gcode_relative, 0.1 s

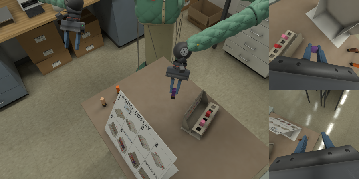R 735 -383 1254, 63 -11 -77, -18 -98 0, 50. L 832 142 1062, 61 -11 -79, -18 -98 0, 19. Base. Camera 1461 97 1931, -58 -15 -80, -14 99 -8

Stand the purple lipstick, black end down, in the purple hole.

T2 G91 G1 X-0.5 Y17.6 Z14.0 A0.0 B0.0 C-1.0 S0.0
